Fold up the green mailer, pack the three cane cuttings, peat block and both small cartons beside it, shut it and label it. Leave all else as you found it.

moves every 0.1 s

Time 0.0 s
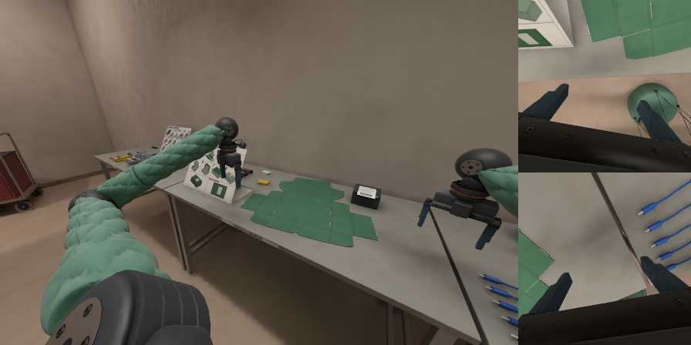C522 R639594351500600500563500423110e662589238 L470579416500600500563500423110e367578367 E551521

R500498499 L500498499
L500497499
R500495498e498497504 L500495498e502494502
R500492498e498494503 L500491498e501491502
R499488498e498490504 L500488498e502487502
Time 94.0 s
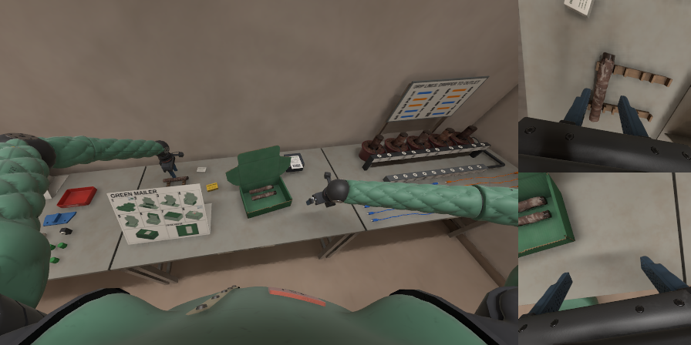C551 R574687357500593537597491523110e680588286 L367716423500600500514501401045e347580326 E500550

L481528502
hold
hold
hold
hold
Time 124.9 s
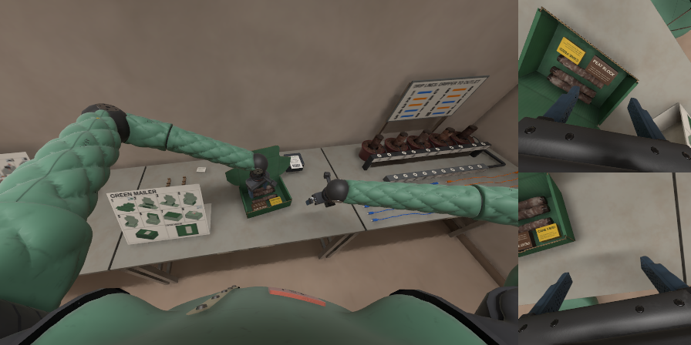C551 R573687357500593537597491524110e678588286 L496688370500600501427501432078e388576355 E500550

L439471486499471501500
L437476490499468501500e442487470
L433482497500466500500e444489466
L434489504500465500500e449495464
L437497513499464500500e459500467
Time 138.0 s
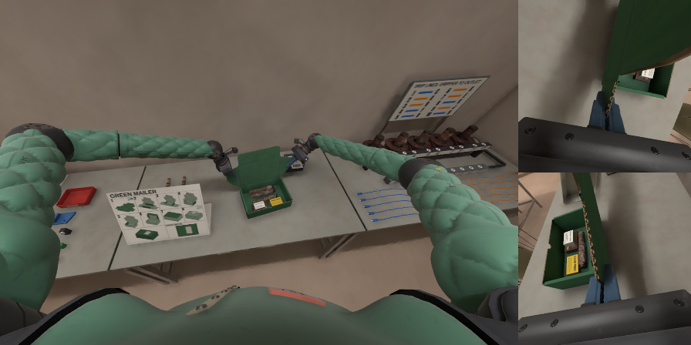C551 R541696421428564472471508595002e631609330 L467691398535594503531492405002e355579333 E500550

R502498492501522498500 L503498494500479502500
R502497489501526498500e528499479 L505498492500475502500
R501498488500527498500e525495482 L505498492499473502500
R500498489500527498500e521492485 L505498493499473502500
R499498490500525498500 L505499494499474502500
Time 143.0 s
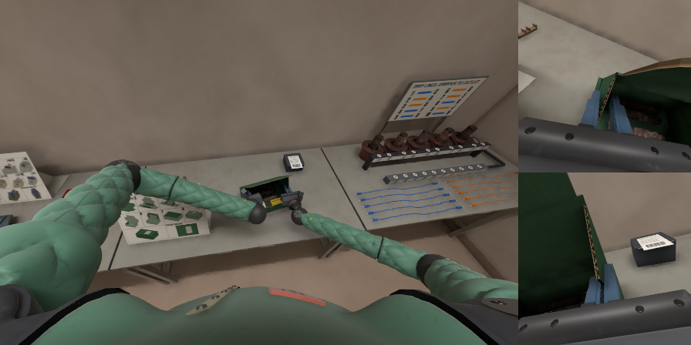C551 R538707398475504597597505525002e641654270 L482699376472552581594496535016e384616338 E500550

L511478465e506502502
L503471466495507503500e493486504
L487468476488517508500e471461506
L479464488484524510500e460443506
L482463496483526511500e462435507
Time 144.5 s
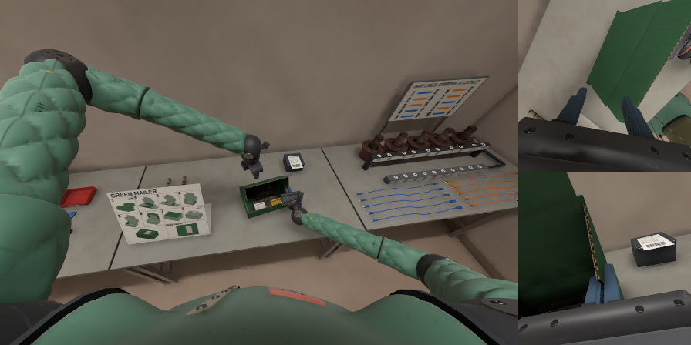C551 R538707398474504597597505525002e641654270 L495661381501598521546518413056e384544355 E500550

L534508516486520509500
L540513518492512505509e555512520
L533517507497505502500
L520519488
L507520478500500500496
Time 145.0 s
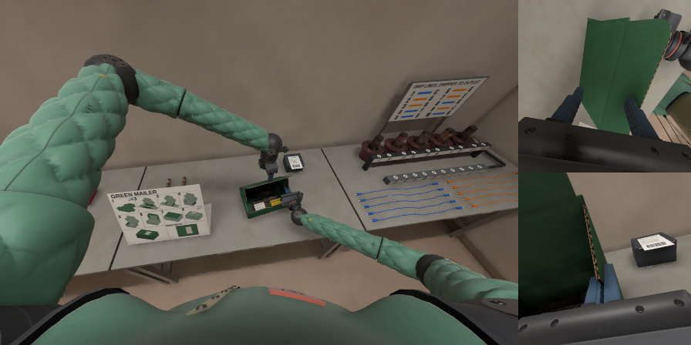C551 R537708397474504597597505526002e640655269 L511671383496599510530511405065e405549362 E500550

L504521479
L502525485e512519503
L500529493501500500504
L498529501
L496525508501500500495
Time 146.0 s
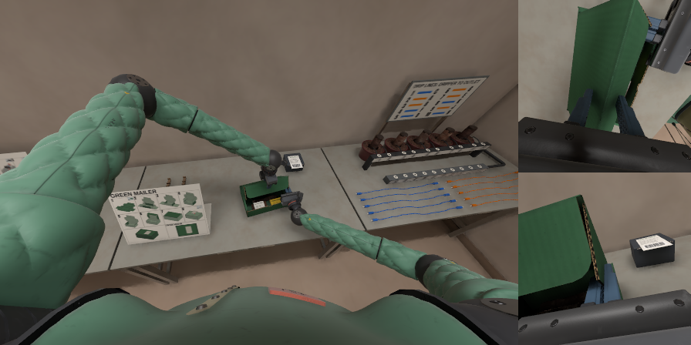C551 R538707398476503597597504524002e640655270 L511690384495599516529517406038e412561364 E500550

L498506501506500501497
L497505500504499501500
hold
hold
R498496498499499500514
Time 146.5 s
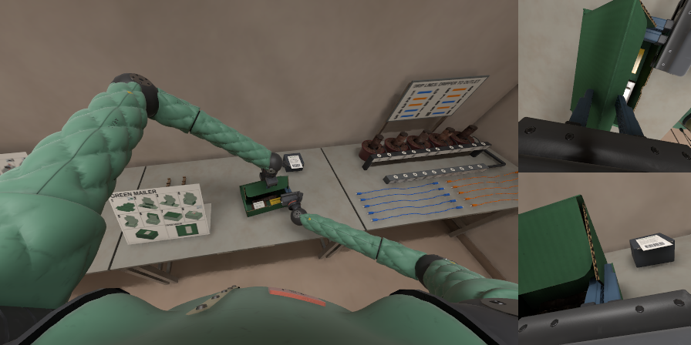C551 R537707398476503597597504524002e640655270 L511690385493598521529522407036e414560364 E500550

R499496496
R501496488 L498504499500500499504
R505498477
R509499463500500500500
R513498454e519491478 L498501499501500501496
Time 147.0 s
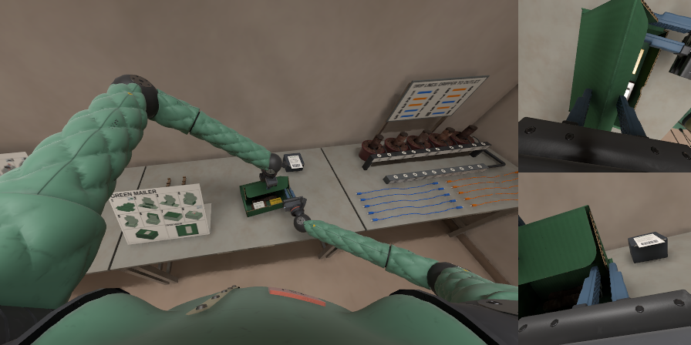C551 R540706386475504597597504525016e645653263 L511691384494598520529521407041e413561364 E500550

R518495465 L500505495505500502500e502518499
R523491484 L501511491510499503500e503529498
R524491493 L501517489514499504508e512530499
R526490498500500498514 L501520488515500505504
R529485515502499485500 L502522488516500505500e520534498
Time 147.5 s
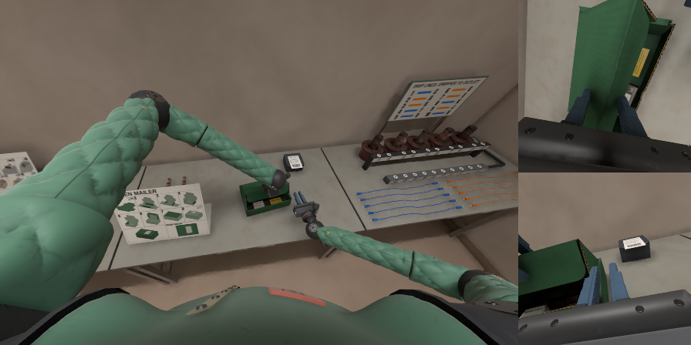C551 R554702380475505597597500525026e656645257 L512699380487590541526543414043e418571365 E500550

R531479535504498472500 L503522489516500505500e514544494
R525481543505498466500 L501521490514500504500e508546491
R516486543505499465500 L501519491512500503503e506544490
R507494539504499466500 L500516493510499502500e508533492
R503497538504499465500 L500513493506499501513
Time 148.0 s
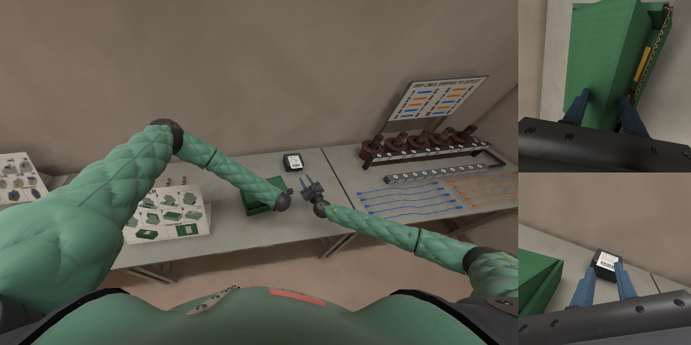C551 R563695400477511597581446525030e660635269 L513709376482579559523562425047e422592360 E500550

R500501534504498464500e488494536 L501507490493500498500
R497505531504498464500e486496536 L502503487480500494516
R496506530505499465500e484498536 L503502484475500492500
R496507530505499465500e482498536 L503502483474500491505
R497505533504498465500e480497536 L503502486474500491500
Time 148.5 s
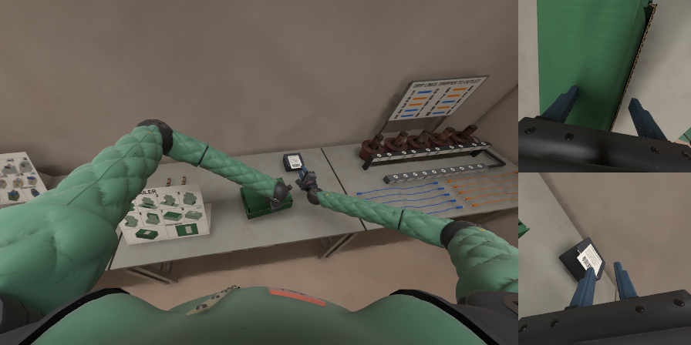C551 R563699420484516597521404520030e654632287 L515711368491596526528528408081e414592359 E500550

R498504532503499468500e480496534 L502505489476500492500
R499501520502500480500 L502507493481500493500
L501508496486500495500
L500508497492500497500
R499498498 L500507498
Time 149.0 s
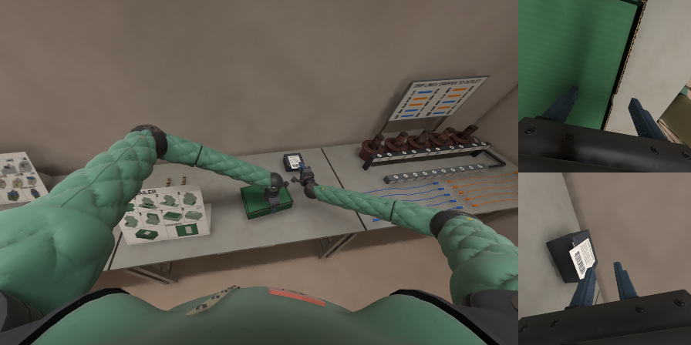C551 R563700427488518598498402517030e650630295 L516715365500600501530501404081e408595356 E500550

L499506498
L499506498
L498506498
hold
hold
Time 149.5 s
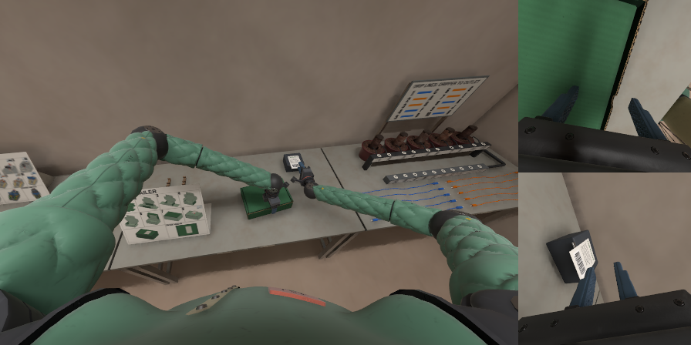C551 R563700428488518598498402517030e650630296 L516716366500600502530502405081e409596356 E500550

R500513505 L498494498
R500526511 L498483500498497500460e499493502
R500530514 L497478511499485500460e496493501
R500526517 L496480521500473499460e494498499
R498521521 L494485525499467499477e494504497
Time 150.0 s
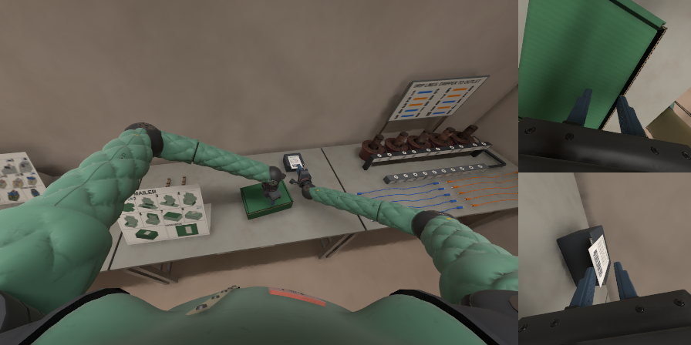C551 R563713434488517598498402517030e641636298 L515709370500600501549501413041e405593356 E500550

R496514525 L495485527500465500500e498504498
R497507521 L495486527500465500500e499505498
R498502511500500500470 L495486526500466500500e499505498
R499499503 L494485527500467500500e499505498
R500497500 L495485527501466500500e501504499
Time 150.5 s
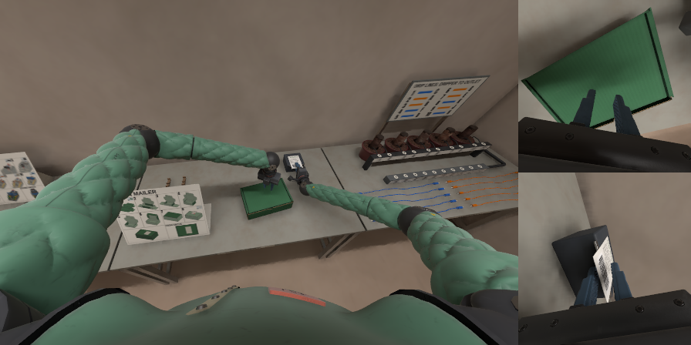C551 R563718443487517598498401517022e634639303 L513702385500600500592500461030e402594354 E500550

R500495500 L495486526501466500500e504504500
R499489502 L495486525500466500500e505504500
R498482505 L495485526500467499500e505504500
R498475507 L495486524501468500500e506504500
R497465508 L496491514501481500500e507504501
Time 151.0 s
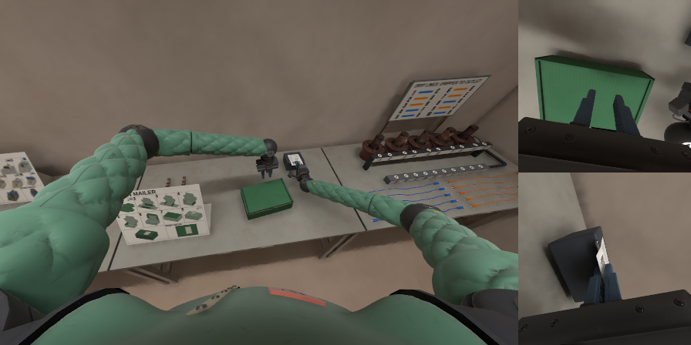C551 R562712445488519597498402519003e635636303 L511695400500600500596500527030e401594353 E500550

R497460507 L498496504501493500500
R498469503 L499498498
hold
R499488501
hold
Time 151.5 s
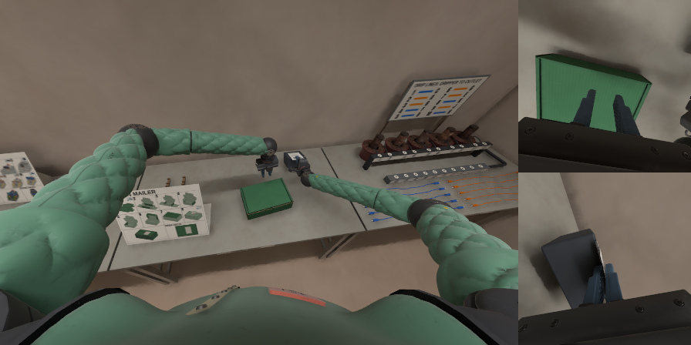C551 R562705446487522597498402522005e639631305 L511694401499600501596500529030e401593353 E500550

hold
hold
L499498498
L498497497
hold
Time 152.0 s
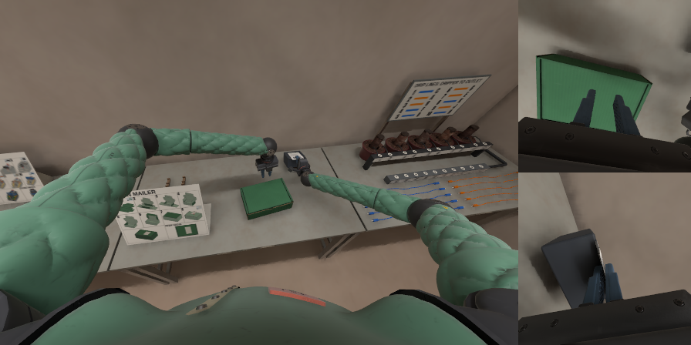C551 R562704446487522597498402522005e639631305 L510694400500600501596500529030e401593353 E500550

R498491499505500500500
hold
hold
hold
hold
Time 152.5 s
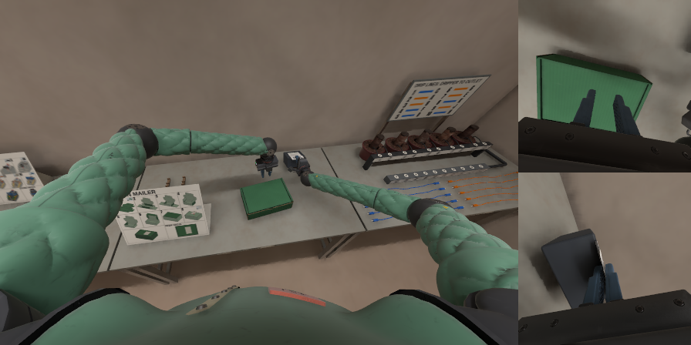C551 R562704447487522597497403522005e639631305 L510694400500600501596500529030e401593353 E500550

R499493501
R499495504
R498497506
R498498506
R498498504
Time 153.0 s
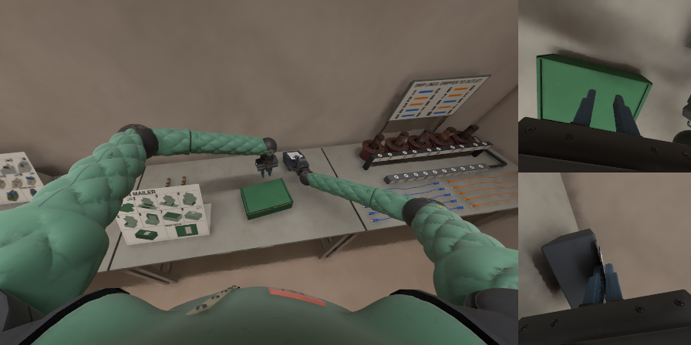C551 R561707450487522597497402522005e636633307 L510694400500600501596500529030e401593353 E500550

R499497502
R499496500
R499498499e486507505
R500499496
R500499494
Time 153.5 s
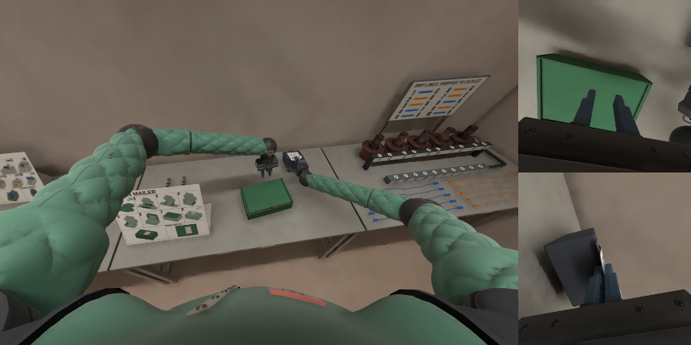C551 R561709450487521597497402521003e634634308 L510694401500600501596500529030e401593353 E500550

R501500492
R501502491
R500503490
R500502491
R500504490
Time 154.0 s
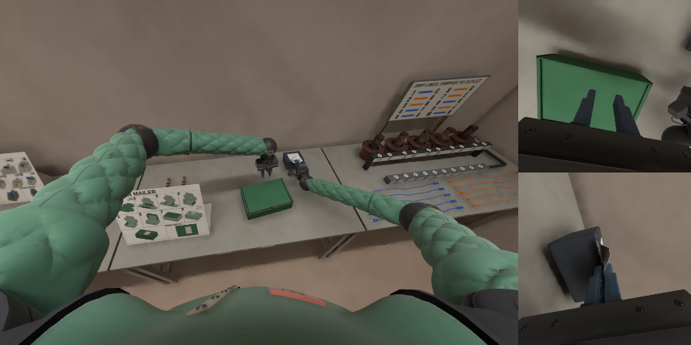C551 R562713446487519597497402518003e635636305 L510694401500600501596500529030e401594354 E500550

R500505491
R500506491
R500505492
R500503493
R500503494
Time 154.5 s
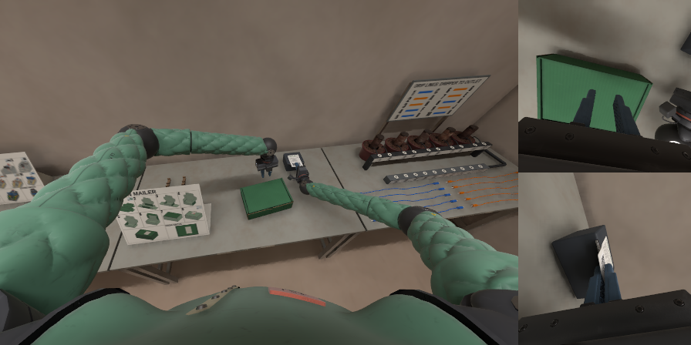C551 R563717443487517598498401517003e634639303 L510694401500600501596500529030e401594354 E500550

R500503494
R499502495
R499499497
hold
hold
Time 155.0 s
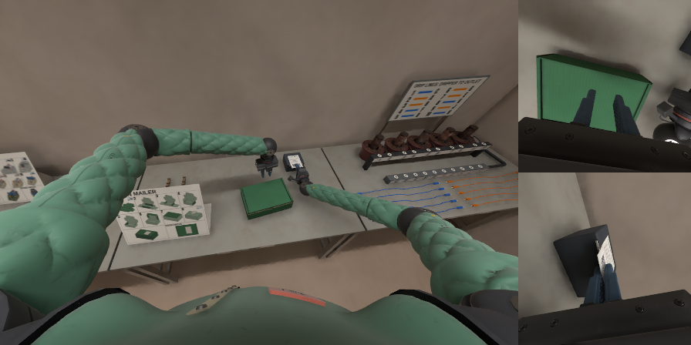C551 R563718443487517598498401517004e634640303 L510694401500600501596500529030e401594354 E500550

R499498499500500500500
hold
hold
hold
R499498499499500500514
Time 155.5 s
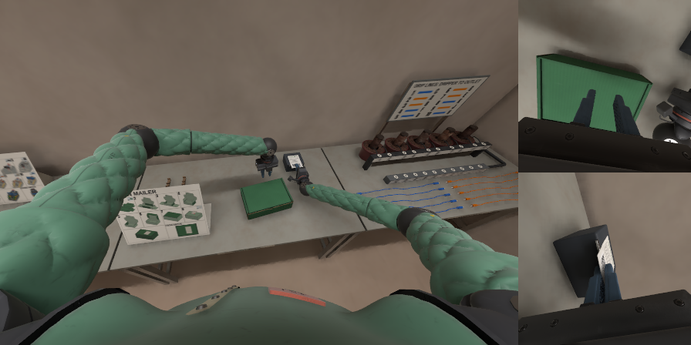C551 R563718443487516598498401516003e634640303 L511694401500600501596500529030e401594354 E500550

hold
hold
hold
R500498496
R500498490
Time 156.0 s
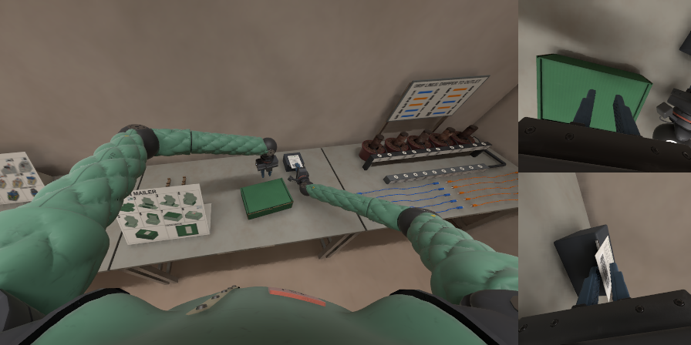C551 R563718442487517598498401517017e634640303 L511694401500600501596500529030e402594354 E500550

R501498488
R500497492
hold
L499499499
R499498500499500500482
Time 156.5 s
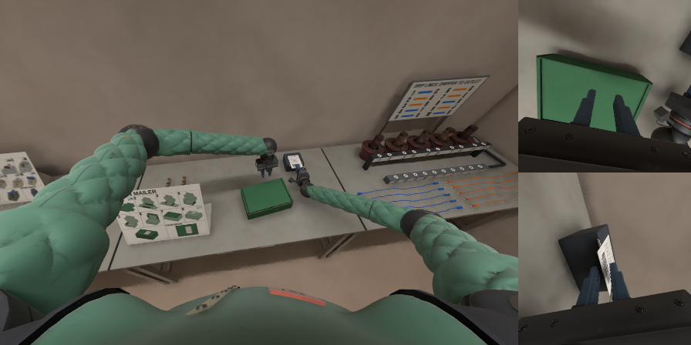C551 R563718440487517598498401517017e636640301 L511694402500600501596500529030e401594354 E500550

R499498499
hold
hold
hold
hold
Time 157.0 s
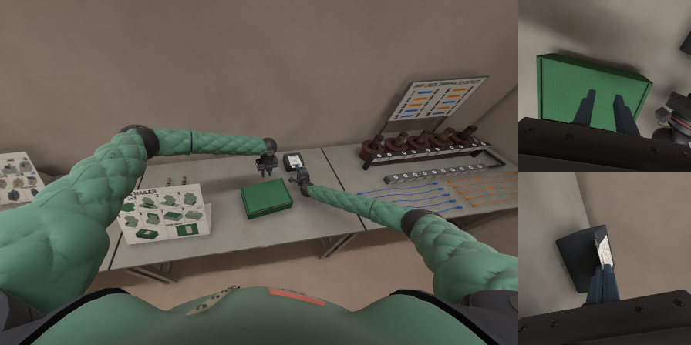C551 R563717440487516598498401516000e636639302 L511694402500600501596500529030e402594355 E500550

hold
hold
hold
R499498499
R499494501
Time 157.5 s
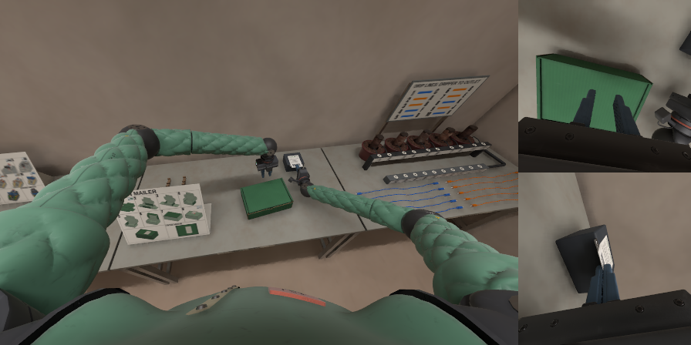C551 R563716440487517598498401517000e636639301 L511695402500600501596500529030e402594355 E500550

R498486505
R498477509500500500500
R497469511e500489512
R498468508e503487512
R499477504
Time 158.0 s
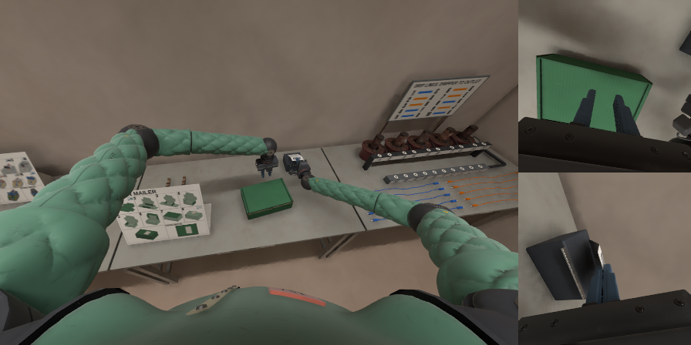C551 R563703444487517598498402517000e640634303 L511694401500600501596500529030e402594354 E500550

hold
hold
hold
hold
R498498499
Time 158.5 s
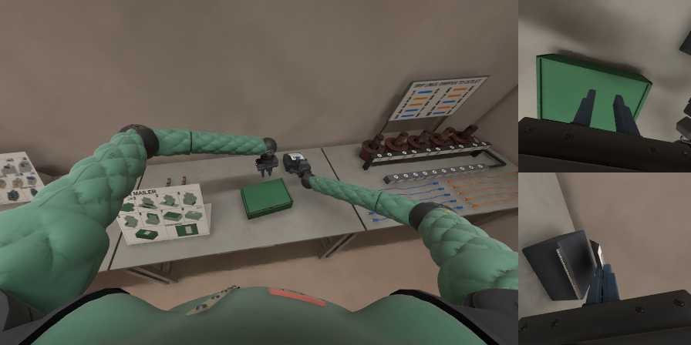C551 R562703444487517598498402517000e640633304 L511694401500600501596500529030e401594354 E500550

R498497500
hold
hold
hold
R497490472500499500500
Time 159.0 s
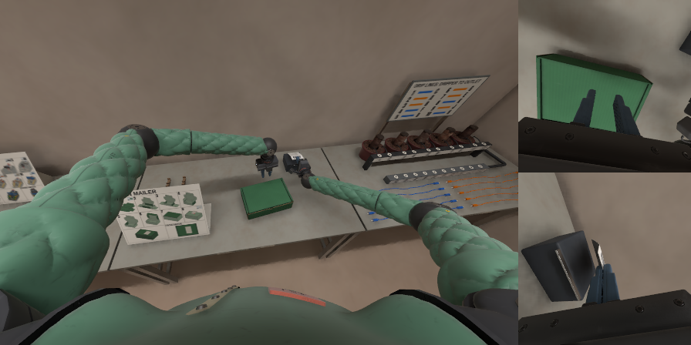C551 R562702444487517598498402517000e640633304 L511694401500600501596500529030e401594354 E500550

R495483446500497500500e526493478
R495482435500496500500e529490474
R492482436501496500500e525492475
R488486436501496500500e520495476
R484490439500497500500e516498478
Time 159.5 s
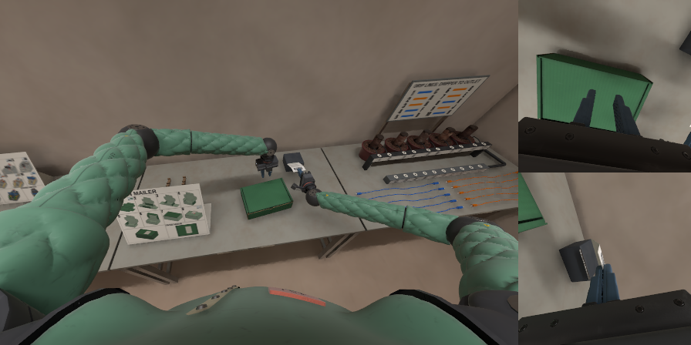C551 R558694410481518597497402517000e656628289 L510694402499600501596500529030e401594355 E500550

R481494439500497500500e511501480
R477497438501496500500e507504481
R471500442501496500500e500509485
R464504447500497500500e493515491
R454508457500497500500e482524499
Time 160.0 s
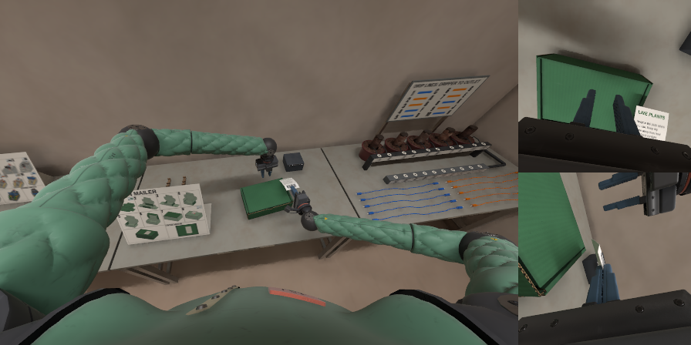C551 R542695380475518595496402518000e660630279 L510694402499600501596500529030e401594355 E500550

R446511470501497500500e472530507
R442514489501497500500e462532516
R444517503500497500500e458530520 L499502498
R464519505e468521514 L502520489
R488522501e483512505 L504538481
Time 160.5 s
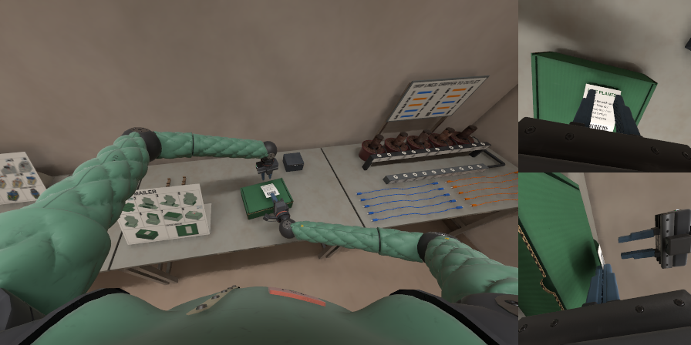C551 R518705376471517594495402517000e643646284 L512701399500600500596500529030e403596354 E500550

R500520498 L504538483
R501515498 L502529490
R500507499 L500518496
L499513497
L498508500
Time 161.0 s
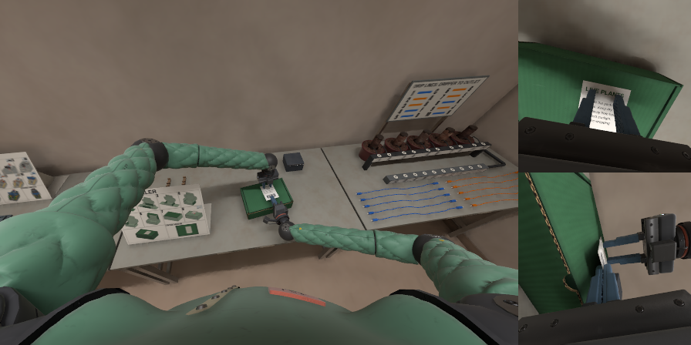C551 R518711377471517594495402517000e640648284 L512714396499600501596500529030e406605352 E500550

L498508499
L500507498e508505500
R499499498500500500514 L500508497e509505500
R500499498500500500509 L500509497
hold
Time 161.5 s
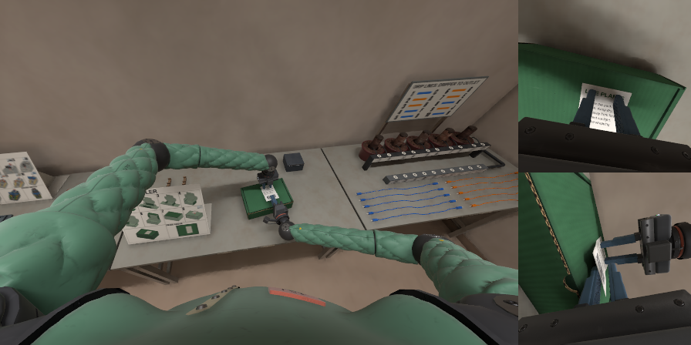C551 R518711377471517594495402517014e640648284 L513716397499600502596500529030e407606353 E500550

R499499498
hold
hold
R500498499
R501497495
